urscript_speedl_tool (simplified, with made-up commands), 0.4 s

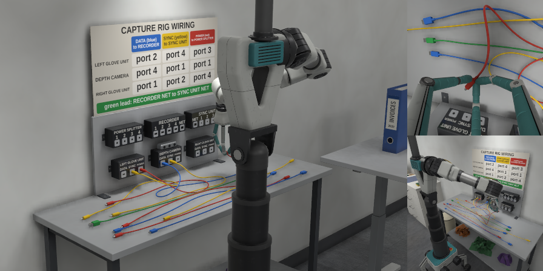R 95 734 2466, 6 97 25, -93 14 -33, 4, tips 0 -13 198, 5 4 196, -4 5 197. Base. Camera 843, 0 26 97, 100 -1 0

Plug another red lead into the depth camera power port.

speedl(in_tool([-0.007, 0.182, -0.037, -0.14, -0.10, -0.67]), a=5)
rq_move(235)
set_thumb([0.000, 0.000, 0.000])
set_index([-0.001, 0.003, -0.001])
set_middle([0.000, 0.000, 0.000])
set_base([0.000, 0.000, 0.000])
